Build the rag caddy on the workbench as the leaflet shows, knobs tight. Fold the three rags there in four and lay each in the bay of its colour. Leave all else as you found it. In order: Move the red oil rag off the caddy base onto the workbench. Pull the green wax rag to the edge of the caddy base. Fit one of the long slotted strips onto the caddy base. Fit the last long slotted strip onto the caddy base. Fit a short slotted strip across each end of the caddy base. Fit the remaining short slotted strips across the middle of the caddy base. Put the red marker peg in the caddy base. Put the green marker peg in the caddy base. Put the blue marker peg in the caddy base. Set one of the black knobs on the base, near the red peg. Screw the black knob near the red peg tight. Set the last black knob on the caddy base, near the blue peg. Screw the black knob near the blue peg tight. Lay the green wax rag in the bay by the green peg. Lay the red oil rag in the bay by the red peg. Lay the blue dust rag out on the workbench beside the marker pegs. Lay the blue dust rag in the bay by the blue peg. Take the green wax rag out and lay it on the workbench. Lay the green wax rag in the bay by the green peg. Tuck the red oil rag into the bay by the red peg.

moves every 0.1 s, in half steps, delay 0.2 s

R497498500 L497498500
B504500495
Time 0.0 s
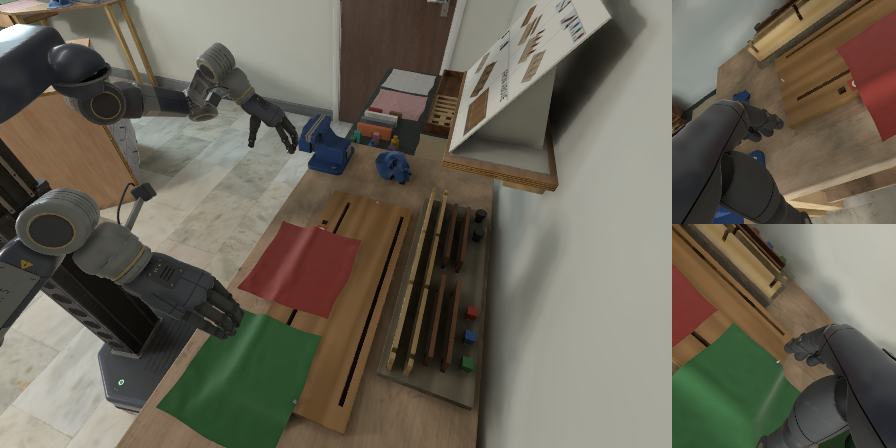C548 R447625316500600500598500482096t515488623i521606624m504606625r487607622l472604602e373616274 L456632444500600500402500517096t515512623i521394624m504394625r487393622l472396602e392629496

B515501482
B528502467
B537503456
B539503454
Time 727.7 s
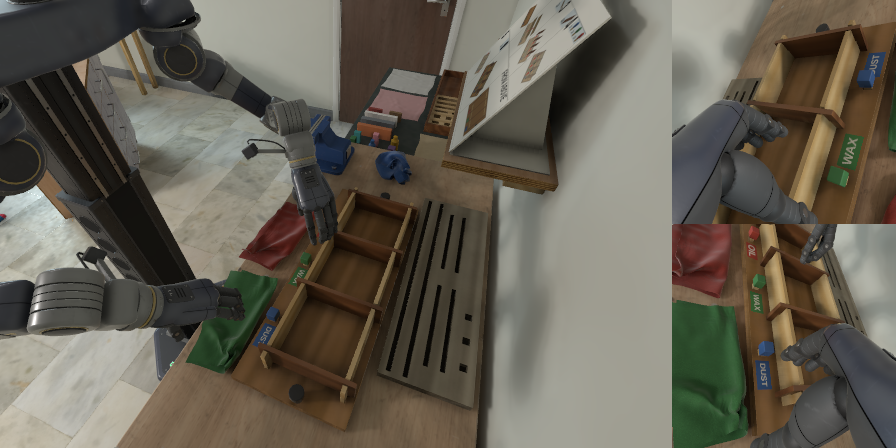C548 R443639319500600500578500563085t515496624i520595627m504598625r488598621l472598606e350585278 L485640382500600499464501593083t515502626i521405627m504402626r487402622l472401605e457624473

R494500510500488500500t500504501i501507498m500499500l500499501 L474504541500532500500
R492502512500486500500t500511501i500503499m500498500r500498500 L472506534500530500500i500497498r500502500l500501501
R491502510500486500500t500501500i500503499 L472510531501530501500t499501499
R492502512500486500500t500498499i500502498m500498500l500498501e511496497 L471510530501530501500t500499499i500497498m500502499r500502500l501502501
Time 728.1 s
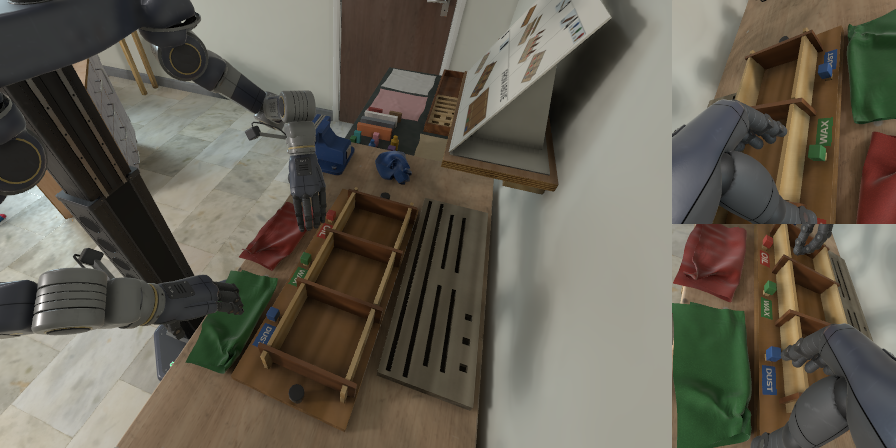C548 R442640321501600500572500570080t515502625i521597627m504596625r488596621l472597606e351586278 L479640391500600499487501599082t515501625i521404627m504404626r488404622l472403606e451625480

R492502512499484501500t500497500i500503499m500499500r500499500 L471510530500530500500t500499500i500498499m500500499r500501500
R492504512499484501500t500506500i500505499m500499500 L471512530500530500500t500492501i500496499m500502500r500501500
R492504512500486500500t499500500i501506498m500499500r500499500 L471512530500530500500t500499500i501494498r500501500e487494521
R492502512500486500500t500499499i501497498m500498500r500498500l500499500 L469510529501532501500t499500500i501502498r500502500l500501500e491494519
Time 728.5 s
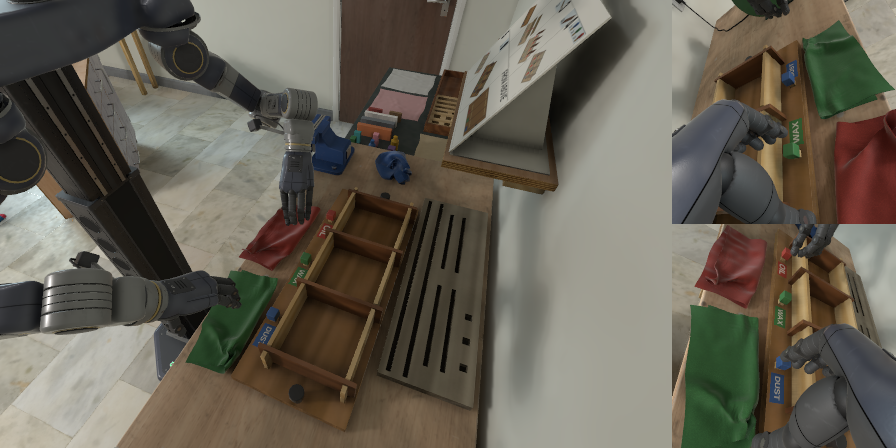C548 R440640323500600500563500577078t515502625i520595627m504594625r488595621l472595607e353586277 L473643397500600499510501599078t515499625i520406627m504406625r488405622l473405607e446626484

R492502512500484500500t500502500i500503499 L469510529501532501500t500498500i500495499m500501500r500501500e491496513
R492502512500484500500t500511500i500501500m500496500l500499500 L472510529500530500500t500489500i500499500m500503500r500501500
R492504512500488500500t500499500i500499499m500499500 L476510524500524500500t500501500i500500499m500501500
R495502509500492500500i500498499 L480506520500518500500i500507499
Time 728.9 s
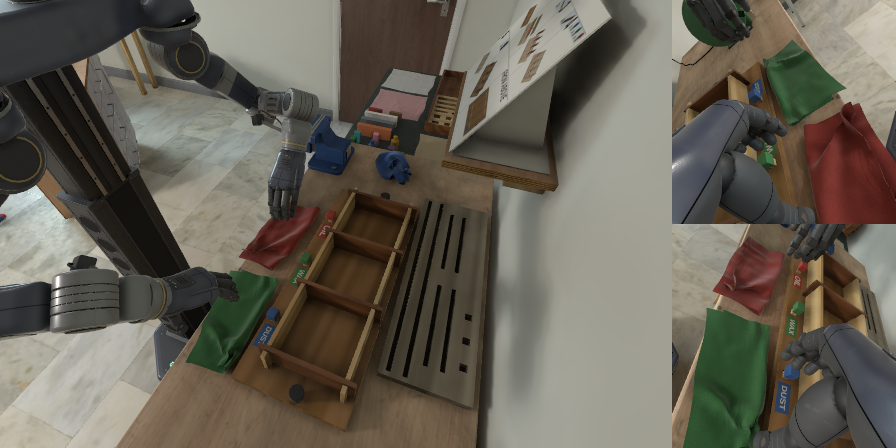C548 R439641325500600500554500584074t515506625i521599626m504592625r488593621l472594607e355586277 L467645403500600500533500594074t515494625i521401626m504408625r488407622l473406607e444625487

R496500504500494500500t500495500i500500499 L487504512501512501500i500502499l500502501
Rt500498500i500497500 Li500502499
Ri500496500
hold
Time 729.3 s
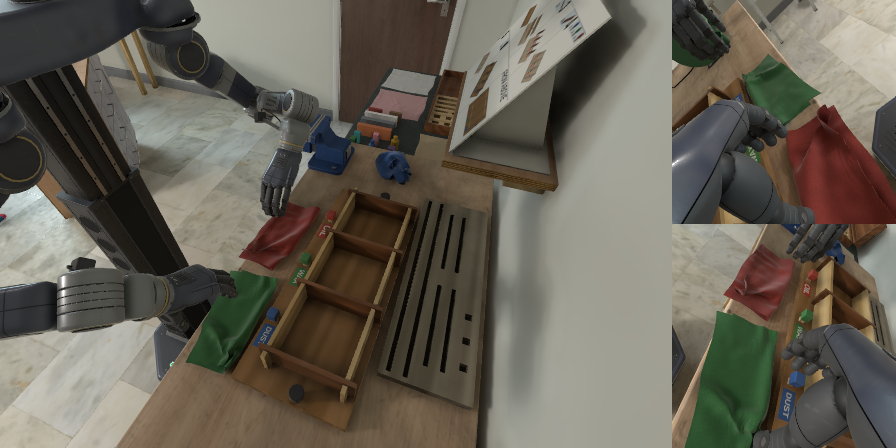C548 R438642326500600500550500587076t515502625i521595626m504591625r488593621l472594607e356587277 L464647406500600500542500591075t515498625i521407626m504408625r488407622l473407608e443625488

Ri500501500r500499500 Ll500499500
R499506507500496500500t500502500i500501500m500499500
R501518517500492500500t500507500i500497500m500498500r500498500l500499501 Ll500499500
R503532527500486500500t500501500i500501500m500499500
R506542532500482500500t500507500i500496500m500497500r500498500l500498501
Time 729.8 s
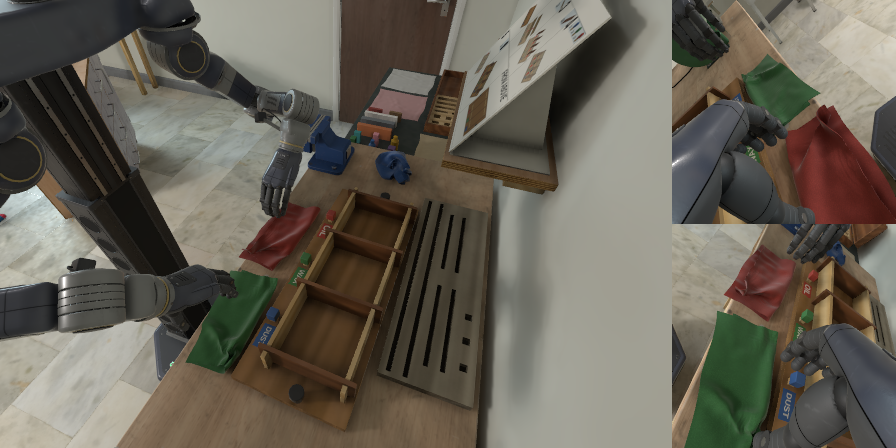C548 R438643327500600500548500588074t515503625i521593626m504591625r488592621l472594607e357588277 L464647406499600500542500591075t515498625i521408625m504408625r488407622l472407608e443625488

R506548538500480500500t500498500i500497500m500499500e544526499
R508548539499478499500t500503500i500499500m500499500r500498500l500498501e547524499
R506550535500480497500t500497500i500499500e540526503
R503554530501484499500e533530508
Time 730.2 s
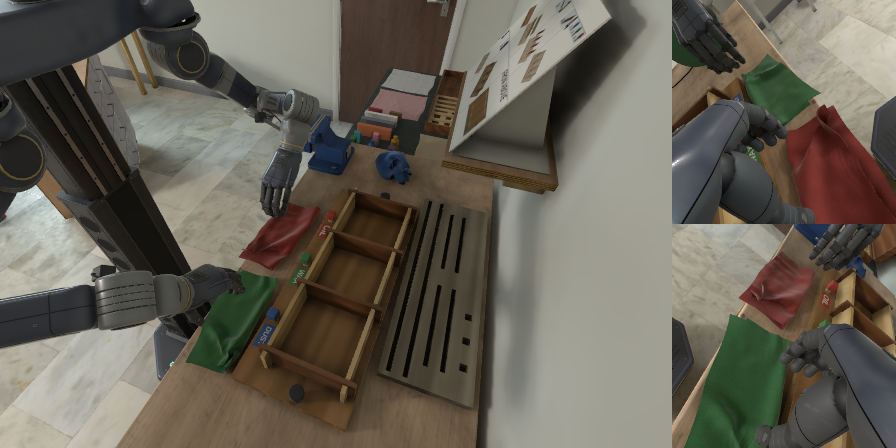C548 R440652335499600500536500593067t515507625i521589626m504589625r488590621l472592608e366594276 L464647406499600500542500591075t515498625i521408625m504408625r488407622l473407608e443625488

R503558521500490500500e526530510
R501560511500494500500e516532512
R499552507e508526509
R499538504499498499500
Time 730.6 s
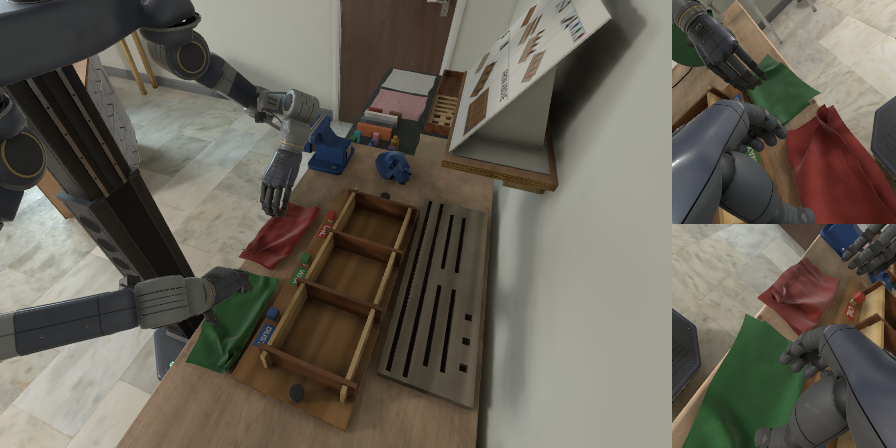C548 R441663340500600500526500597068t515505625i521589626m504589625r488589621l472591609e371599278 L464647406499600500542500591075t515498625i521408625m504408625r488407622l473407608e443625488

R499520501
hold
hold
R499500501
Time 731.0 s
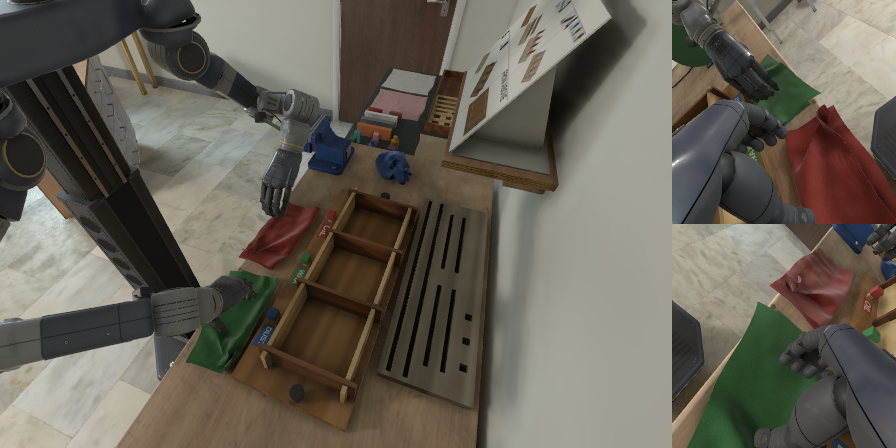C548 R441672341500600499524500597069t515505625i521589626m504589625r488589621l472591609e372603279 L464647406499600500542500591075t515498625i521408625m504408625r488407622l473407608e443625488

R499502501
R499504501
R499506499
R497508500
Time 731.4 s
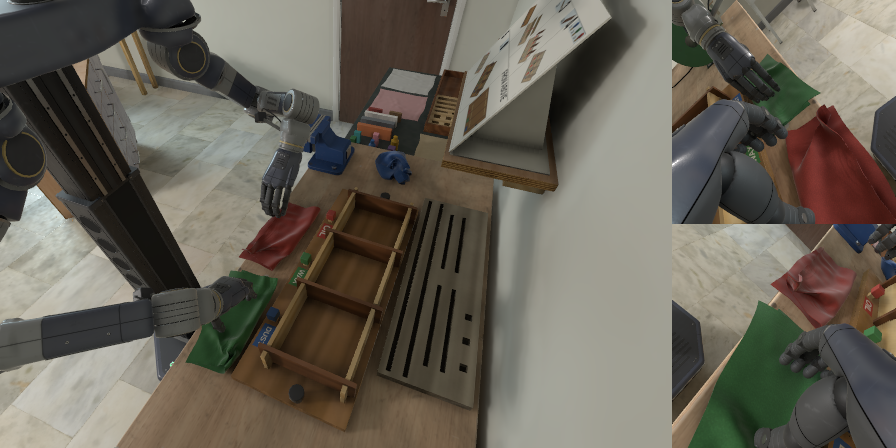C548 R441673341500600499524501597069t515505625i521589626m504589625r488589621l472591609e372603279 L464647406499600500542500591075t515498625i521408625m504408625r488407622l473407608e443625488

R499508501
R499506501
R499506501
R499508501
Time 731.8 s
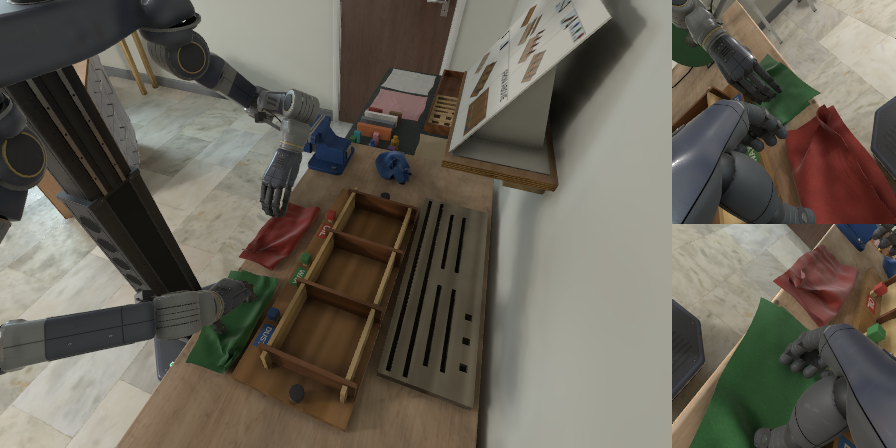C548 R441675341500600499524501597069t515505625i521589626m504589625r488589621l472591609e372604280 L464647406499600500542500591075t515498625i521408625m504408625r488407622l473407608e443625488

R499508501
R497508500r500497500l501497500
R497508500t500505500i500498500m500499500r500495500l501495500
Rt501510500i500496500m500497500
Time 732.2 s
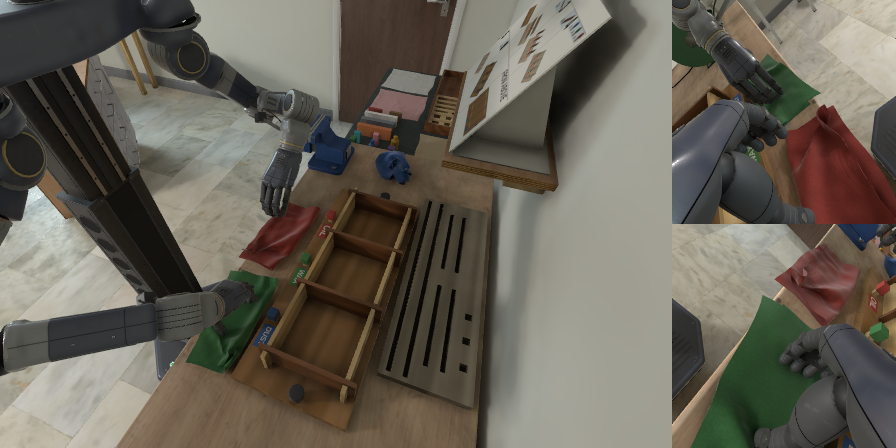C548 R441676341500600500524500597069t515505625i521588626m504588625r488588621l472589609e372605280 L464647406499600500542500591075t515498625i521408625m504408625r488407622l473407608e443625488

Rt501511500i500495500
Rm500497500r500498500l500498500
Rt500508499i500494500m500496500r500496500l500497500
Rt500505500i500495500m500496500r500496500l500496500
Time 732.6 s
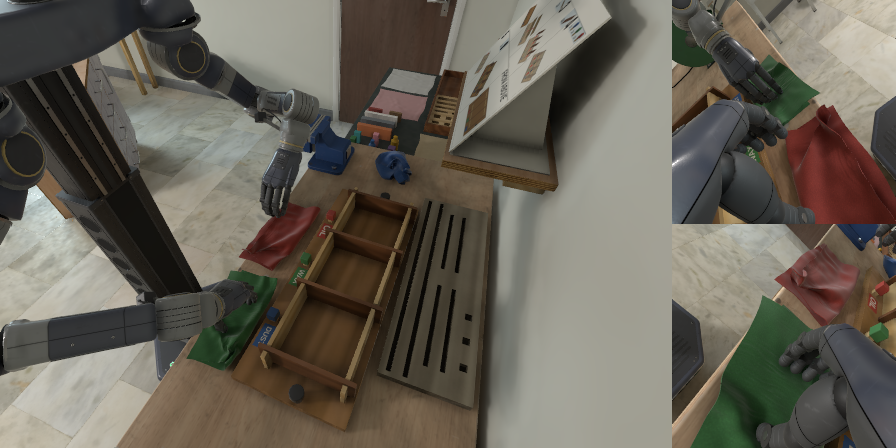C548 R441676341500600500524500597060t515511625i521586626m504586625r488584621l473585609e372605280 L464647406499600500542500591075t515498625i521408625m504408625r488407622l473407608e443625488

Rm500496500r499496500l500496500
Ri500496500m500496500r499496500l500497500
R497508497500500500500t500501500r500498500
Rt500499500i500499500m500500501r500503500l500503500
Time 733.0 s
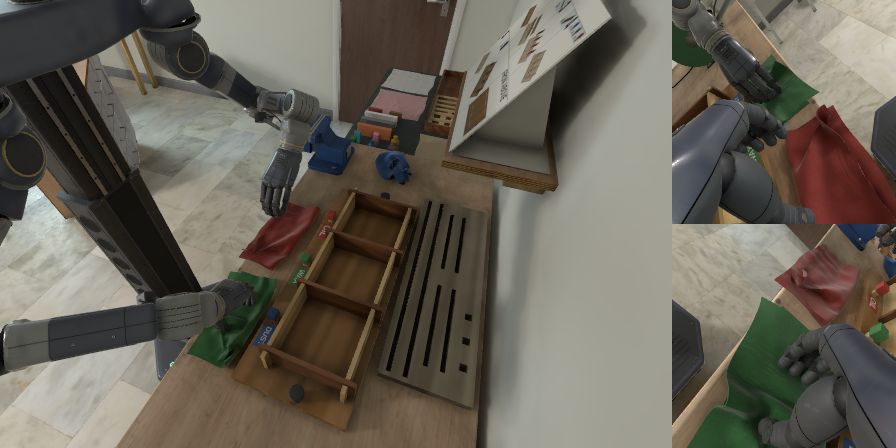C548 R441676341500600500524500597053t515515625i521583625m504582625r487578621l473580609e372605280 L464647406499600500542500591075t515498625i521408625m504408625r488407622l473407608e443625488

R497506497i500498500m500499501r500503500
Rt501500500i500499500r500501500l500501500
Rt500504500i500498500m500499500r500496500l500496500
R497508497t501512499i500494500m500497500
Rt501519497i500490499m500495499
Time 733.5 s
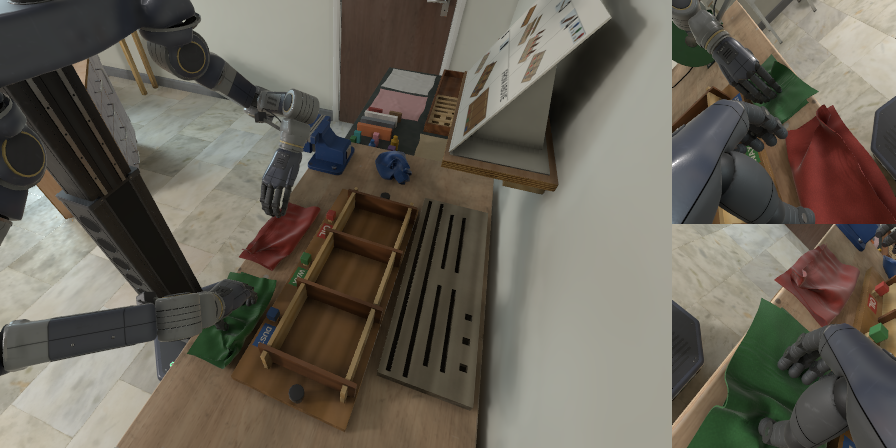C548 R441676341501600500524500597052t515514624i521582625m504581625r487580621l473582609e372605280 L464647406499600500542500591075t515498625i521408625m504408625r488407622l473407608e443625488

Rt501519497i500490499m500494499r500498500l500498500
Rt501513497i500490499m500493499r500495500l500496500
Rt500503500i500494500m500495500r500494500l500494500
Rt500498501i500497500r500496500l500496500
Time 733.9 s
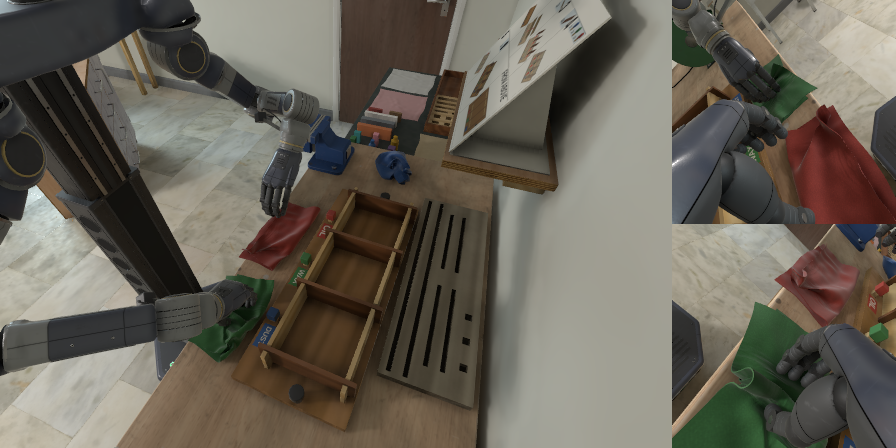C548 R441676341501600500524499597030t516531622i521575625m504576624r487576621l473578609e372605281 L464647406499600500542500591075t515498625i521408625m504408625r488407622l473407608e443625488

R497508497t499492502i500501500m500500501r500501500l500501500
Rt499487502i500503501m500502501r500504500l500504500
Rt499487502i500504501
Rt500487502m500503501
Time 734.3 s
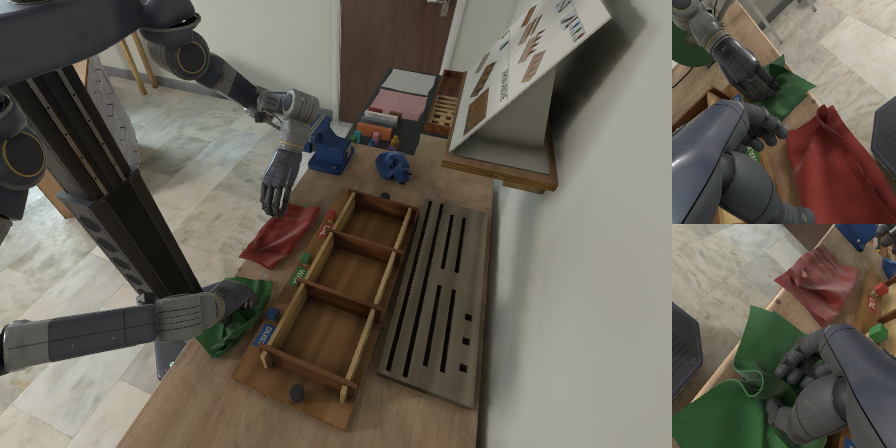C548 R441676341501600501524499597024t516532622i521571624m504572624r487571621l473573609e372606281 L464647406499600500542500591075t515498625i521408625m504408625r488407622l473407608e443625488

Rt500491502i501502501m500501501r500499500l500499500
Rt500492502m500500501
R498508496t500494502m500500501
Rt500501500i500498500m500499500r500493500l500494500
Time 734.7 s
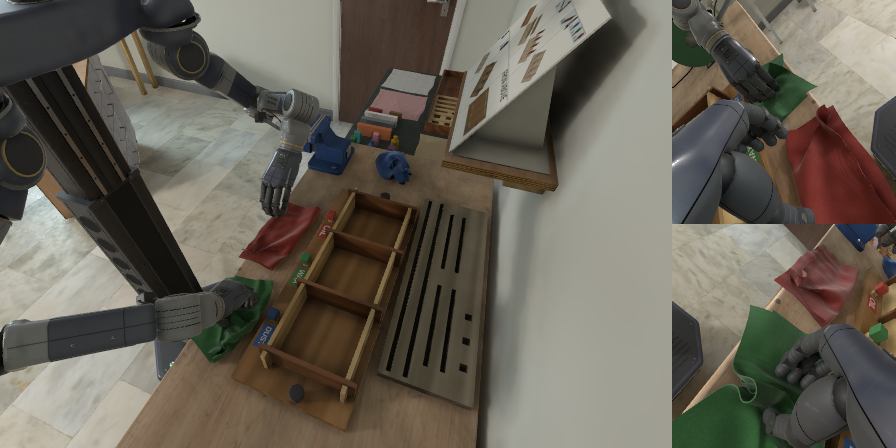C548 R441676341501600500524500597035t515523624i521572625m504573625r487574621l472576609e372605280 L464647406499600500542500591075t515498625i521408625m504408625r488407622l473407608e443625488

Rt501511498i500493499m500497499l500493500
R497508497t501517496i500490498m500495499
Rt501513497i500492498r500498500l500497500
Rt501510497i500493498m500496499r500497500l500497500
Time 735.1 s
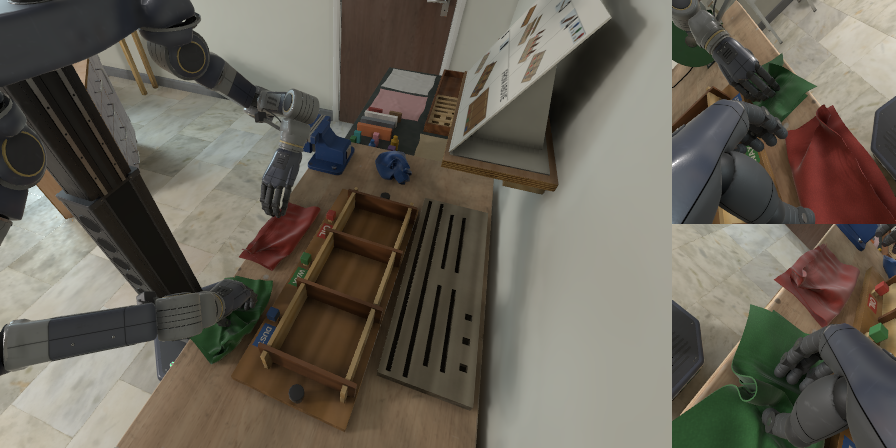C548 R441676341501600500524500597027t515528624i521569625m504571625r487567621l472570609e372605280 L464647406499600500542500591075t515498625i521408625m504408625r488407622l473407608e443625488

R497506497t500503500i500496500m500497500r500496500l500497500
R497506497t499498501i500499501m500499501l500497500
R497508497t499495502i500501501r500498500
Rm500499501r500498500l500497500
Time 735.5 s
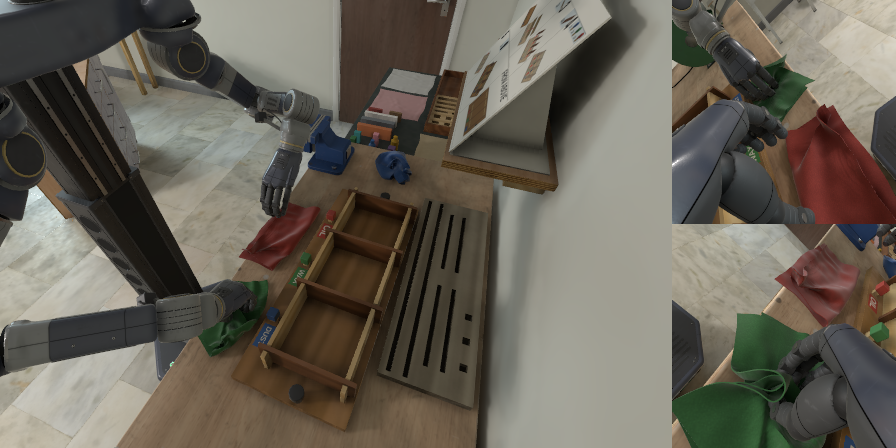C548 R441676341501600500524500597011t516539621i521562624m504566624r487564621l472566609e372605281 L464647406499600500542500591075t515498625i521408625m504408625r488407622l473407608e443625488

R497508497t499495502m500500501r500498500
Ri500502501r500499500l500499500
Rt499493502i500504501m500501501r500503500l500504500
Rt500496501i500503501r500499500l501500500
Rt500501500i500500501m500499500
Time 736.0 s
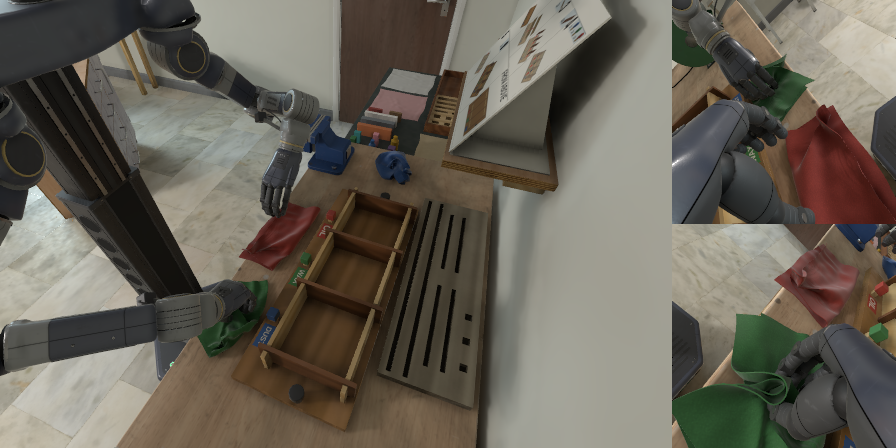C548 R441676341501600500524499597013t515536623i521562624m504566625r487562621l472564609e372605281 L464647406499600500542500591075t515498625i521408625m504408625r488407622l473407608e443625488

Rt501507498i500497499m500498499r500498500l500498500
R497508497t501514495i500494498m500496499
Rt501514495i500493498m500496499l500499500
hold
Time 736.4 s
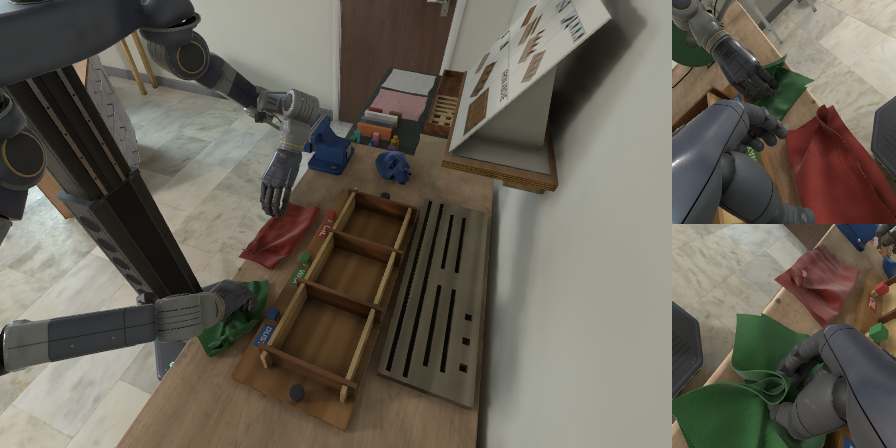C548 R441676341501600500524499597009t516538622i521561624m504564624r487561621l473563609e372605281 L464647406499600500542500591075t515498625i521408625m504408625r488407622l473407608e443625488

Rr500499500
R497508497m500498500l500499500
Rt501508497i499494498r500498500
Rl500499500
Rt501509497i500493498m500497499
hold
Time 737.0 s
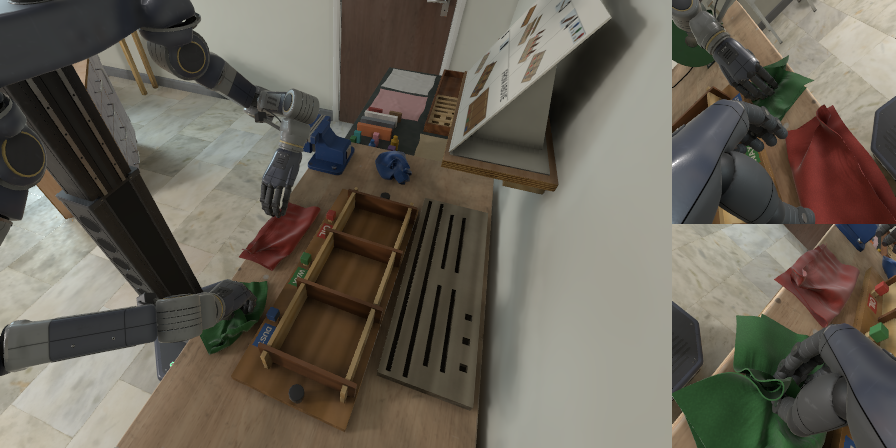C548 R441676341501600501524499597003t516543621i520560624m504562624r487559622l472561609e372606281 L464647406499600500542500591075t515498625i521408625m504408625r488407622l473407608e443625488

hold
Rr500499500l500499500
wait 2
R497500497
R497492497
R497482500499500501500
R497472500i499492498
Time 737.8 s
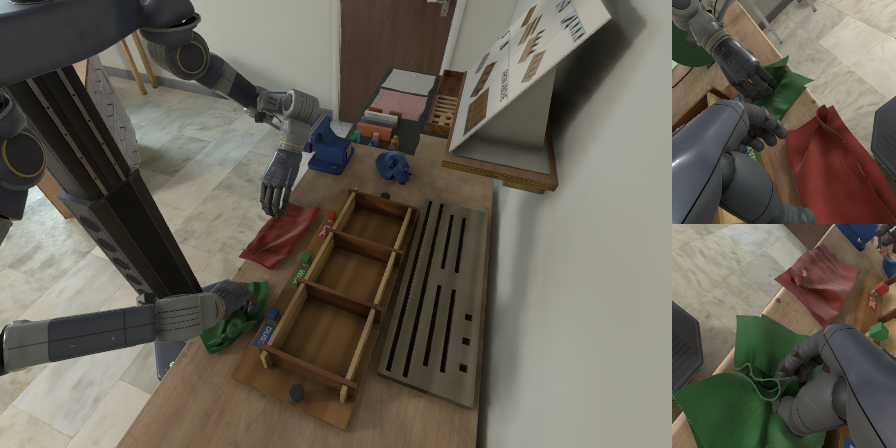C548 R441676341500600500524500597002t516544621i521560624m504561624r487559622l472560609e372605280 L464647406499600500542500591075t515498625i521408625m504408625r488407622l473407608e443625488

R499466501
R499466501m500497500r500499500
R499468501t501510496l500499500
R500468500i500492497m500497499r500499500
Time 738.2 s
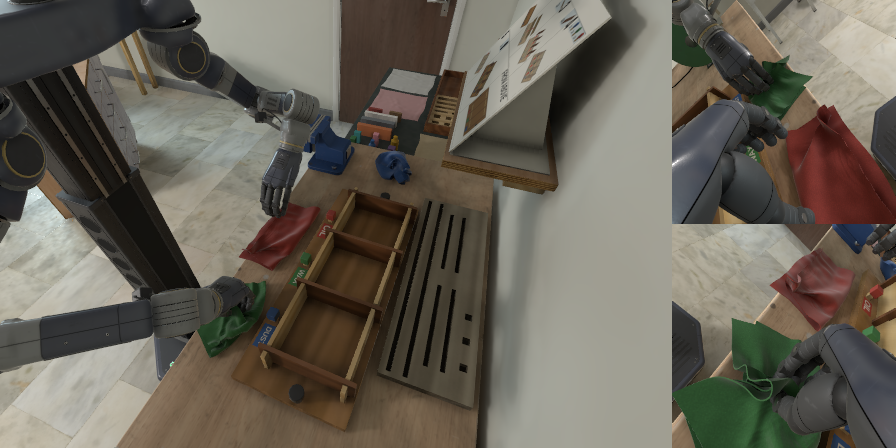C548 R441670340500600500524500597002t516543621i521559625m504561624r487558622l472560609e372602279 L464647406499600500542500591075t515498625i521408625m504408625r488407622l473407608e443625488

R499468501t501511496m500497499r500499500e507480493
R499468501
R500470500m500497499
R499468501m500496499r500499500l500499500
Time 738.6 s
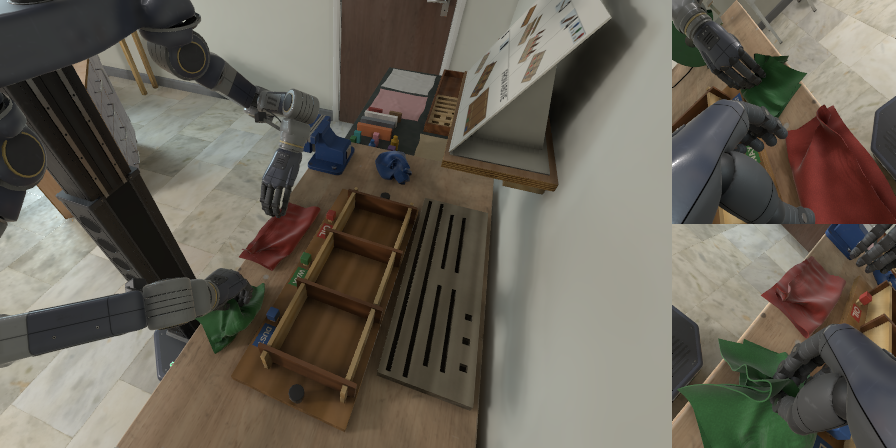C548 R441663340500600500524500597002t516543622i521559624m504561624r487557622l472559609e372598277 L464647406499600500542500591075t515498625i521408625m504408625r488407622l473407608e443625488

R499468501
R500468500i499491497
R500468500
R499468501
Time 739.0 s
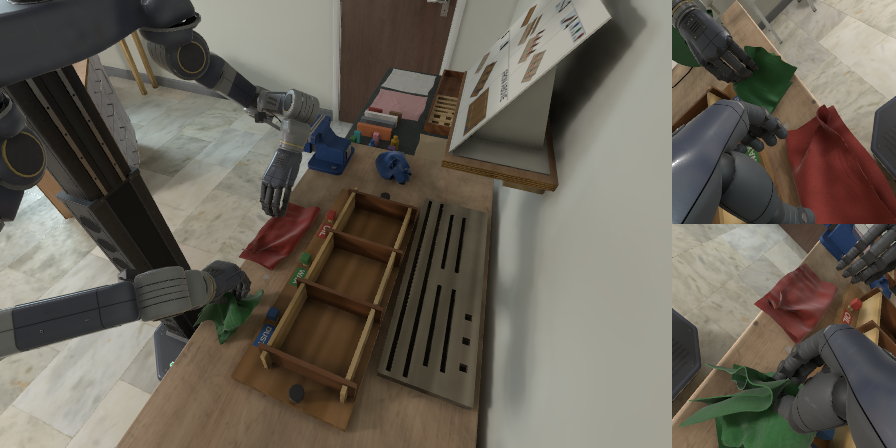C548 R442656340500600500524500597002t516543622i521560625m504560625r487556622l472558609e372596276 L464647406499600500542500591075t515498625i521408625m504408625r488407622l473407608e443625488

R499470501
R499468501t501512495e508478494
R499468501e508476494
R500470500e504484496
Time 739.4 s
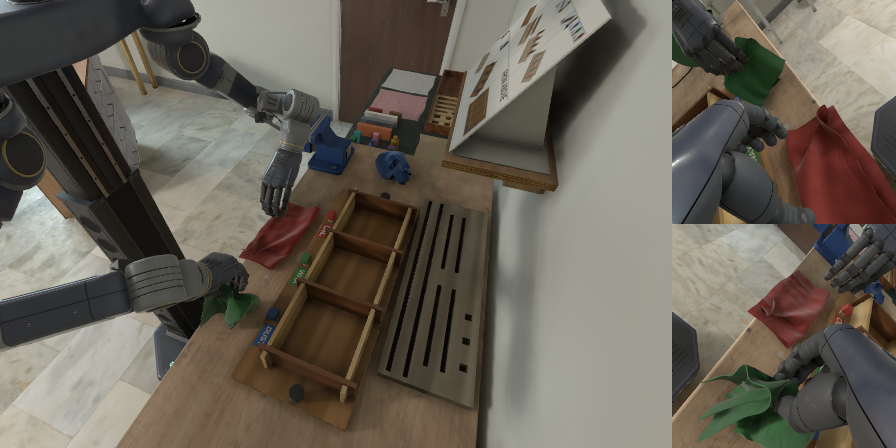C548 R442649340500600500524500597002t516543622i520560625m504560625r487556622l472558609e373592275 L464647406499600500542500591075t515498625i521408625m504408625r488407622l473407608e443625488

R500476500i500490497e508492500
R499482501
Rr500499500
Rm500496498l500499500
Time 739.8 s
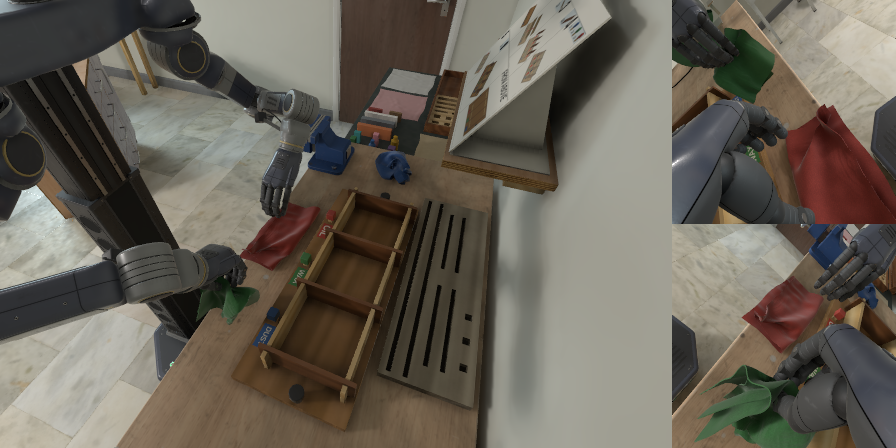C548 R442643340500600500524500597002t516543622i520559625m504560625r487556622l472558609e374589275 L464647406499600500542500591075t515498625i521408625m504408625r488407622l473407608e443625488

hold
hold
hold
hold
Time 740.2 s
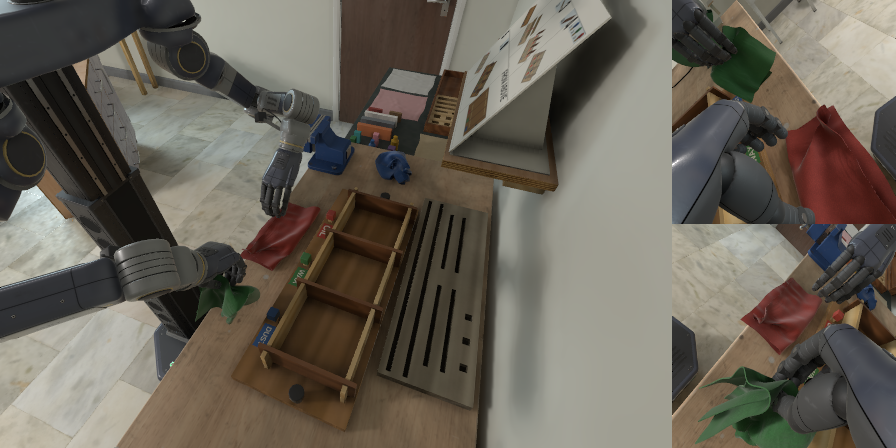C548 R442643340500600500524500597001t516543622i521559625m504560624r487556622l472557609e374589275 L464647406499600500542500591075t515498625i521408625m504408625r488407622l473407608e443625488

hold
hold
hold
hold
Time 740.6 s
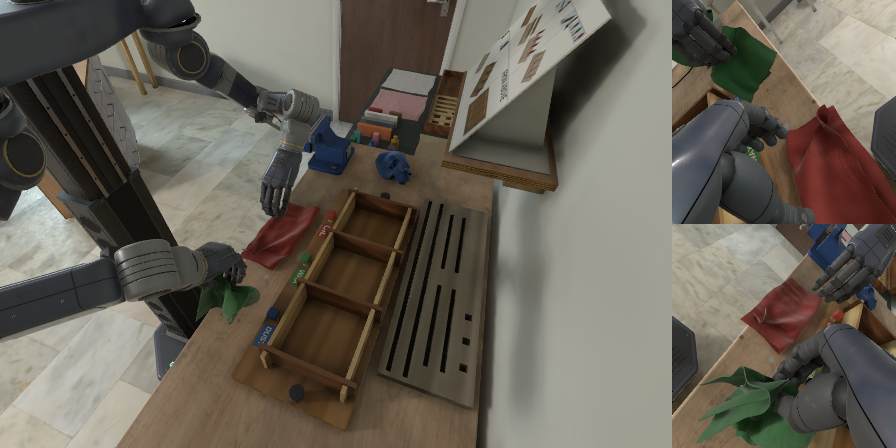C548 R442643340500600500524500597002t516543622i521559625m504560624r487555622l472557609e374589275 L464647406499600500542500591075t515498625i521408625m504408625r488407622l473407608e443625488

hold
hold
hold
hold
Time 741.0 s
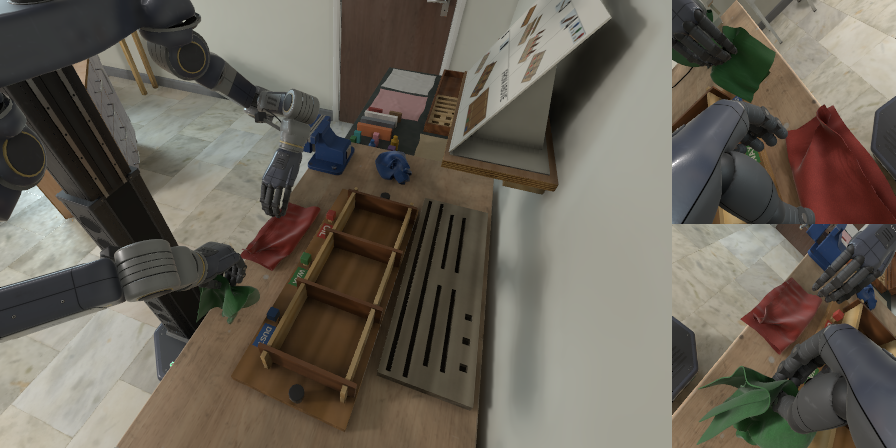C548 R442643340500600500524500597002t516543622i521559625m504560624r487555622l472557609e374589275 L464647406499600500542500591075t515498625i521408625m504408625r488407622l473407608e443625488

hold
hold
R507486498
R518472495
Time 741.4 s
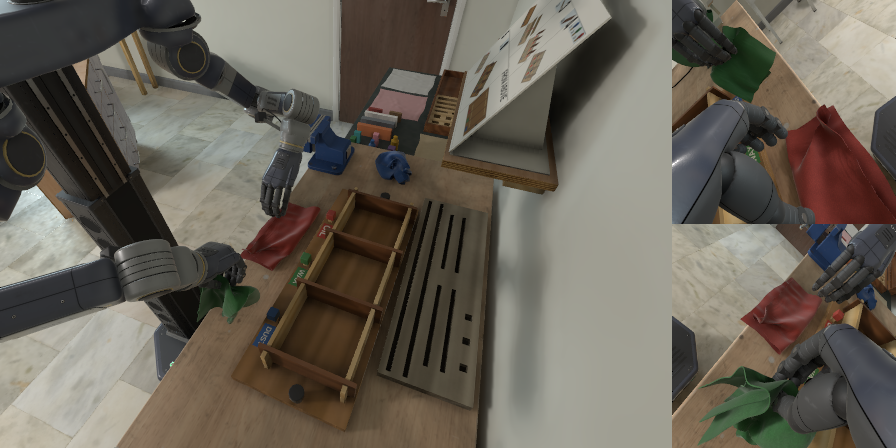C548 R442643340500600500524500597002t516543622i521559625m504560624r487555622l472557609e374589275 L464647406499600500542500591075t515498625i521408625m504408625r488407622l473407608e443625488

R529462491499502501500
R536454489499504501500
R543452488500504500500
R547458486500504500500e537478498
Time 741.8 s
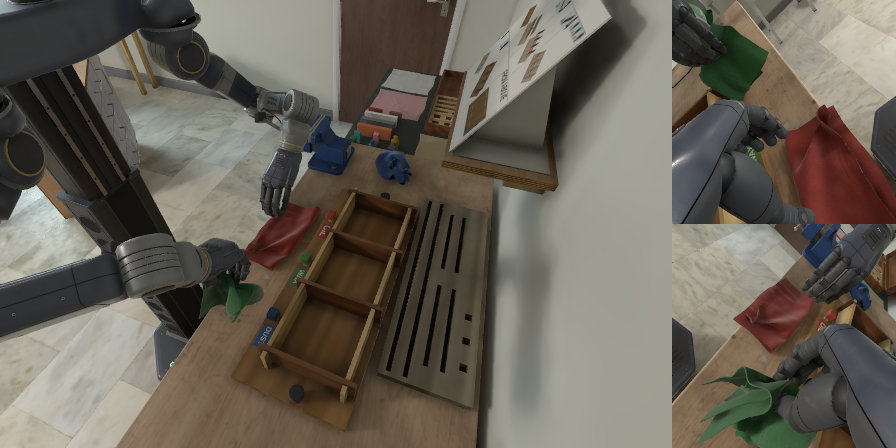C548 R447636339499600499525501597002t516543622i521559625m504560624r487555622l472557609e379586274 L464647406499600500542500591075t515498625i521408625m504408625r488407622l473407608e443625488

R553472486500504500500e543476500
R559482485499504499500
R560492484500506500500
R560498484500506500500
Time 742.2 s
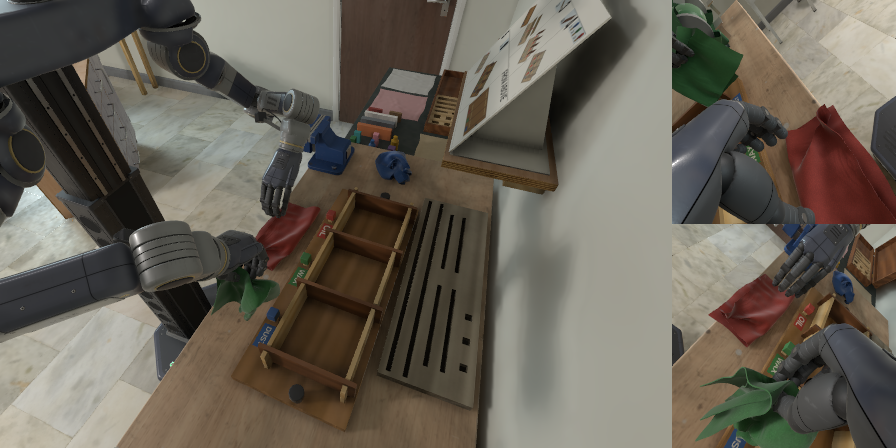C548 R459629335499600499528501596002t516543622i521559625m504560624r487555622l472557609e388582274 L464647406499600500542500591075t515498625i521408625m504408625r488407622l473407608e443625488

R561500485499504499500e545496510
R561498485500504497500e547494513
R561498485500504500500e548496516
R560500484500506500500e546496517
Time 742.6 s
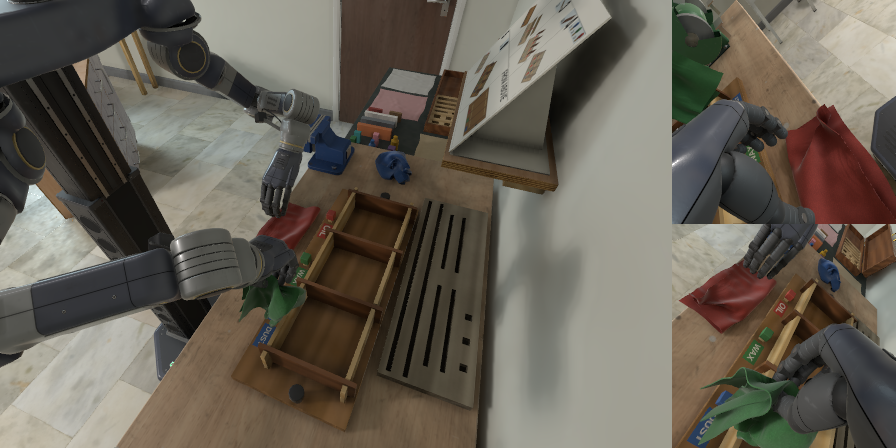C548 R473628332499600499532501595002t516543622i521559625m504560624r487555622l472557609e399581277 L464647406499600500542500591075t515498625i521408625m504408625r488407622l473407608e443625488

R560502484
R559508485499504499500
R552524490499504499500
R541542493
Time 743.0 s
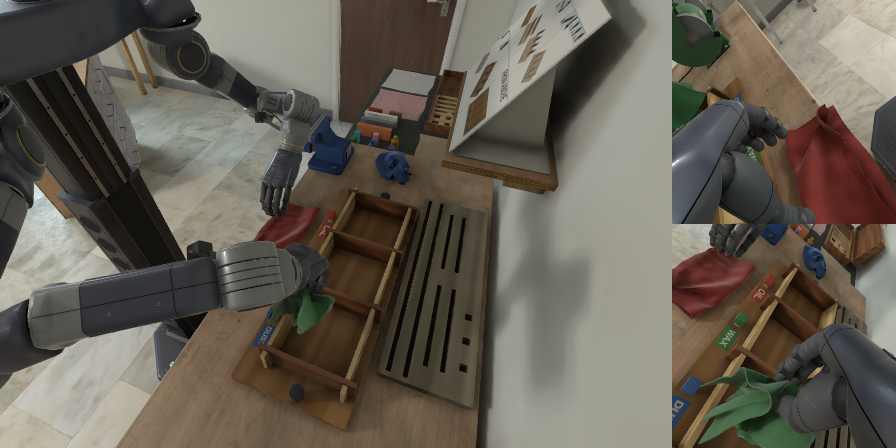C548 R487629328499600500535501594002t516543622i521559625m504560624r487555622l472557609e409581281 L464647406499600500542500591075t515498625i521408625m504408625r488407622l473407608e443625488

R528554496e524522518
R517558499e518524516
R510546501e512522513
R504532501e508516509
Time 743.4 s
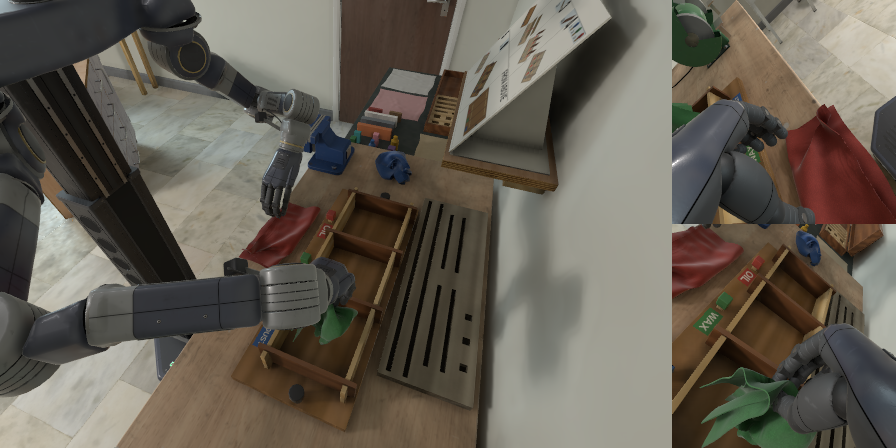C548 R495639326499600499536501593002t516543622i521559625m504560624r487555622l472557609e415586285 L464647406499600500542500591075t515498625i521408625m504408625r488407622l473407608e443625488

R500514500
R499504501
hold
hold
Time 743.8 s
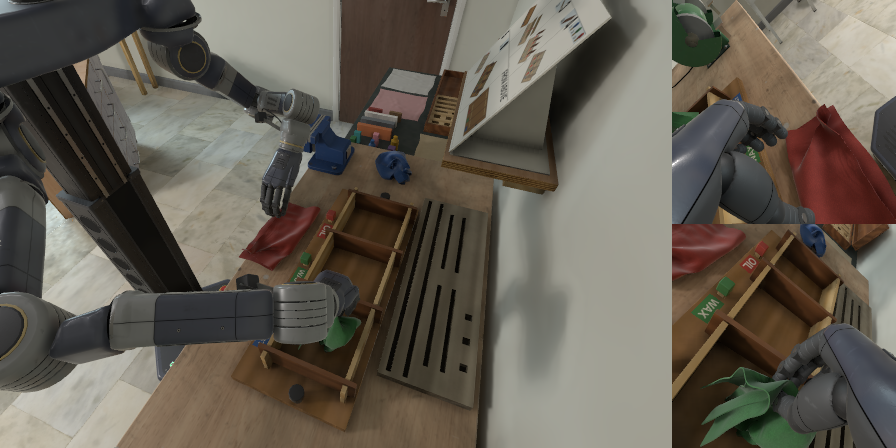C548 R496645326499600499536501593002t516543622i521559625m504560624r487555622l472557609e416588286 L464647406499600500542500591075t515498625i521408625m504408625r488407622l473407608e443625488

hold
R499500507
R502502515
R507504522
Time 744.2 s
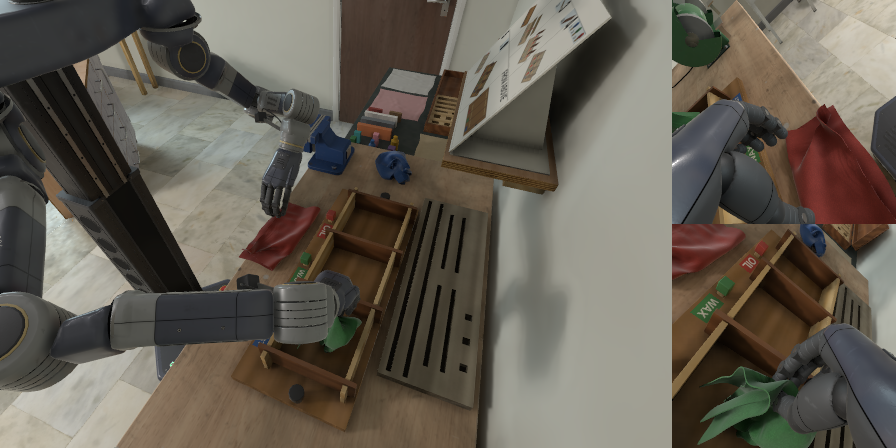C548 R497645327499600499536501593002t516543622i521559625m504560624r487555622l472557609e416588286 L464647406499600500542500591075t515498625i521408625m504408625r488407622l473407608e443625488

R509506526
R507506528
R507506528
R509506526
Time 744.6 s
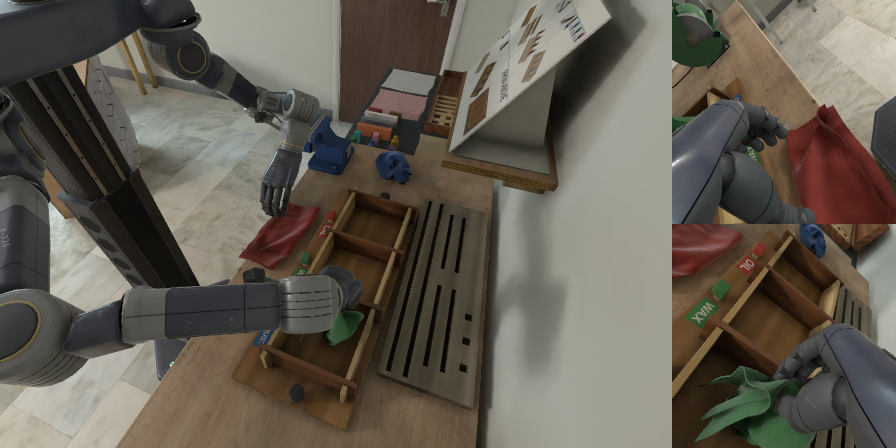C548 R499646332499600499536501593002t516543622i521559625m504560624r487555622l472557609e419589289 L464647406499600500542500591075t515498625i521408625m504408625r488407622l473407608e443625488

R509508529
R509508529e515498513
R507508528
R509506526
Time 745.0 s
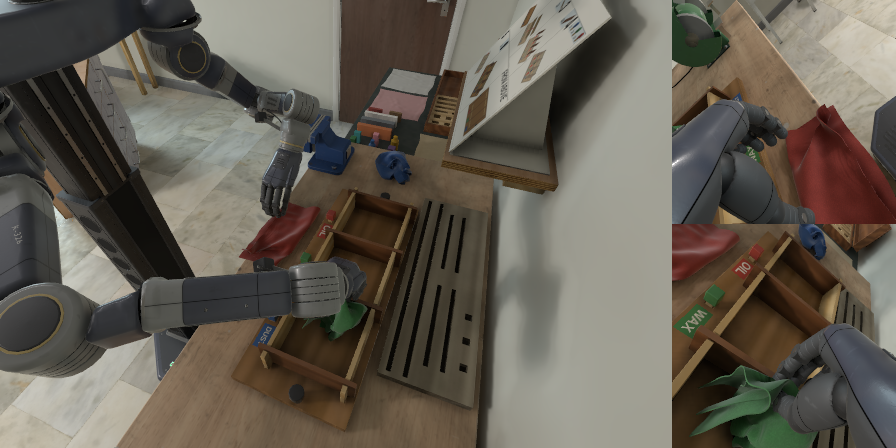C548 R501648338499600499536501593002t516543622i521559625m504560624r487555622l472557609e422590291 L464647406499600500542500591075t515498625i521408625m504408625r488407622l473407608e443625488

R507508528
R507508528
R509510526
R509510526
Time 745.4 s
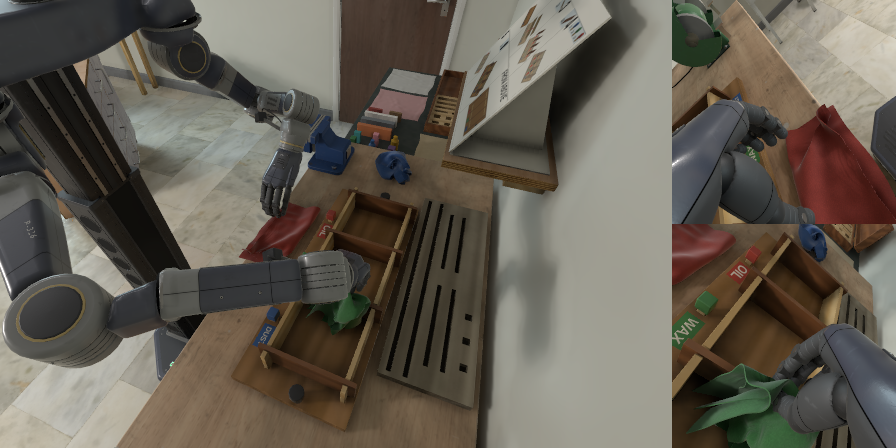C548 R503650344499600499536501593002t516543622i521559625m504560624r487555622l472557609e425591295 L464647406499600500542500591075t515498625i521408625m504408625r488407622l473407608e443625488

R509510526
R509510526
R509512526
R507512525501502499500e515500516
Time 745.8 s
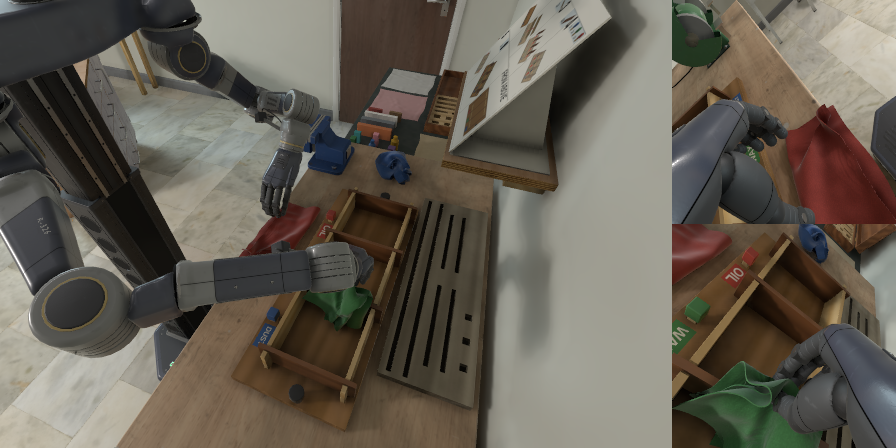C548 R505653349499600499536501593002t516543622i521559625m504560624r487555622l472557609e428592297 L464647406499600500542500591075t515498625i521408625m504408625r488407622l473407608e443625488

R506512527
R507512525
R507516525
R508516524
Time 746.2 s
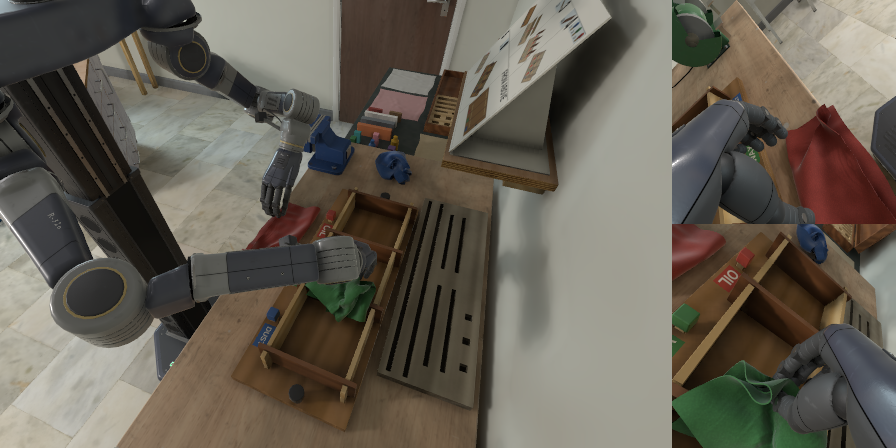C548 R508656355499600500537500593002t516543622i521559625m504560624r487555622l472557609e431593302 L464647406499600500542500591075t515498625i521408625m504408625r488407622l473407608e443625488

R508516524
R507516522
R505516521
R504514517 L497498500
